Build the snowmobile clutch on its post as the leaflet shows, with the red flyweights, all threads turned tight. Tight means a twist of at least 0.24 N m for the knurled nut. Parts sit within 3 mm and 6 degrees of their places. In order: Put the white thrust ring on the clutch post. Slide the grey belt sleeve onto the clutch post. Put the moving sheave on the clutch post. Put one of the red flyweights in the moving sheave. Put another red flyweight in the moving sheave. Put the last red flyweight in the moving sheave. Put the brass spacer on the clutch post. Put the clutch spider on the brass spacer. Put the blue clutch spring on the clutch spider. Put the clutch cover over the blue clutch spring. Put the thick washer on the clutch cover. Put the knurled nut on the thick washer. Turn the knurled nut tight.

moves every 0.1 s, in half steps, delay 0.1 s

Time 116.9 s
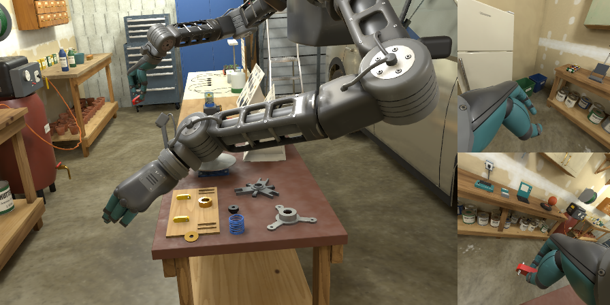C520 R416578620495600491418501557001t516535624i516556626m507545563r490543556e510526670 L441596435441574531546500589011t515472624i515435626m506457574r490459566e562535410

R498490557506534497500e514560470
R512500573504540497500e525558472
R524510586504542497500e533556477
R537520594503544496500e542552482
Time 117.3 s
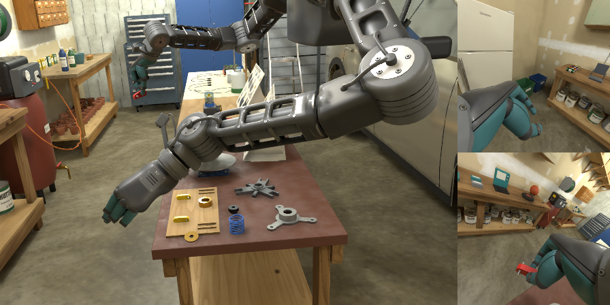C520 R417577632496600495435501576001t516535624i516556626m507545563r490543556e513538663 L441596435441574531546500589011t515472624i515435626m506457574r490459566e562535410

R550526598503544496500e548546485
R559530597503542496500e555540489
R565532592503538496500e557534490
R566530586504534497500e557528492
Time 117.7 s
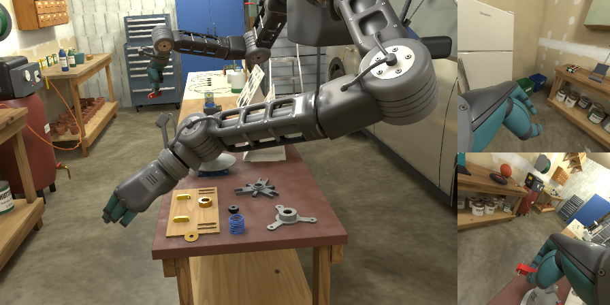C520 R426582650498600497457502590001t516535624i516556626m507545563r490543556e523548660 L441596435441574531546500589011t515472624i515435626m506457574r490459566e562535410

R567528576504532497500e556524493
R565526566502530498500e551520491
R560522557502526498500e545518490
R555520549502522498500e541514490
